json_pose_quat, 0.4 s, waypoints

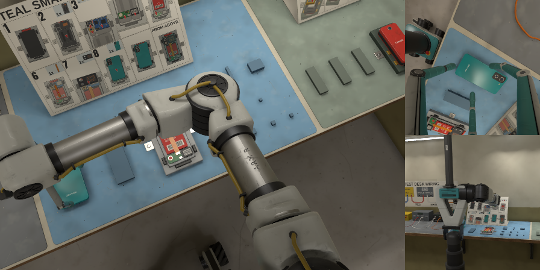R 468 131 61, 0 0 -100, 100 -3 0, 96, tips 0 -54 200, 47 27 200, -47 27 200. Base. Camera 115 -80 993, 33 -14 -93, -42 -91 -1
{"arm": {"position": [0.468, 0.131, 0.061], "rotation": [0.001, 0.717, 0.697, 0.000], "gripper": 0.096, "thumb": [0.000, -0.054, 0.200], "index": [0.047, 0.027, 0.200], "middle": [-0.047, 0.027, 0.200]}, "base": [0.000, 0.000, 0.000]}

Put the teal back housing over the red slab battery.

{"arm": {"position": [0.467, 0.132, 0.019], "rotation": [0.000, 0.720, 0.694, 0.000]}}
